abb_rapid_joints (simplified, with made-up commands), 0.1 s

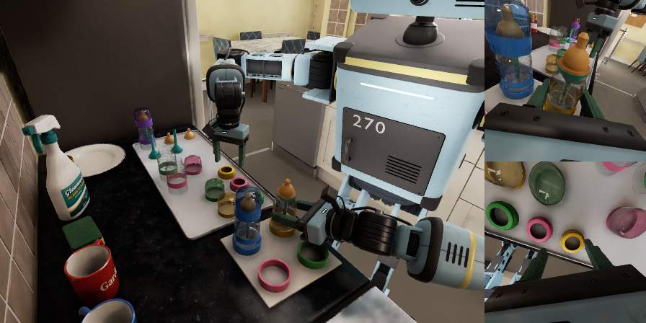R joints 102 74 -89 125 -93 87 -150, 375 -343 67, 0 0 -100, 36 -93 0, 71. L joints 69 30 -74 104 -79 25 -45, 437 -80 66, 8 -96 -26, -100 -9 1, 55. Torso joints 473. Base. Camera 881 214 516, -61 -60 -52, -71 71 1
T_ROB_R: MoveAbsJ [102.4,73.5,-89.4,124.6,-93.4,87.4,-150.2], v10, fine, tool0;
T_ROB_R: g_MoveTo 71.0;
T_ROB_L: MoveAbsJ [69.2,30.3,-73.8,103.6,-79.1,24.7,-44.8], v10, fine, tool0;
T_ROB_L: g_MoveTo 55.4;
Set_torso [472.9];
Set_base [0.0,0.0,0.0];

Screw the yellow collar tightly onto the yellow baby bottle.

T_ROB_R: MoveAbsJ [100.9,75.8,-89.9,124.4,-95.2,85.7,-151.0], v150, fine, tool0;
T_ROB_L: g_MoveTo 50.4;
